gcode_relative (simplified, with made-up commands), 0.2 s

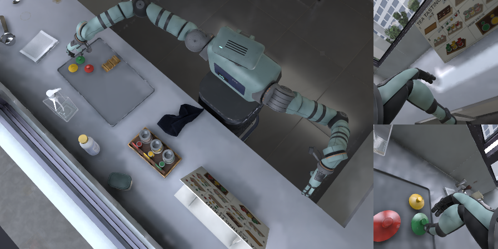R 506 -707 61, 0 0 -100, 76 -65 0, 28, tips 13 19 105, 18 60 105, 4 60 105. L 253 562 145, 0 0 -100, -94 -34 0, 81, tips 13 10 103, 18 -89 104, 3 -89 105. Base. Camera 781 306 1479, -26 -22 -94, -68 73 2

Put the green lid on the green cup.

T1 G91 G1 X2.4 Y3.6 Z-15.9 A0.0 B0.0 C0.0 S27.2
T1 M100 (thumb) 0.0 1.6 -0.5
T1 M100 (index) 0.0 -1.0 0.0
T1 M100 (middle) 0.0 -1.2 0.5
